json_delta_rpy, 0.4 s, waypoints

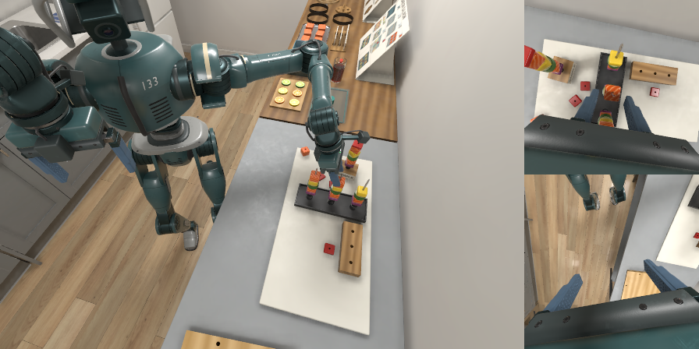R 417 -2 1292, 0 0 -100, 0 100 0, 110. L 351 543 1037, 19 33 -93, 87 -50 0, 46. Base. Camera 742 250 1659, -57 9 -81, 18 98 -1

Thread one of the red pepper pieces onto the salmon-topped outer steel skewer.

{"right": {"position": {"x": -0.4, "y": -0.2, "z": 0.2}}, "left": {"position": {"x": -60.3, "y": -1.6, "z": -5.1}, "rotation": {"roll": 0.2, "pitch": 0.0, "yaw": -13.7}, "grip": 0.39}, "base": {"forward": -0.1, "left": -0.3, "turn_left": 0.0}}
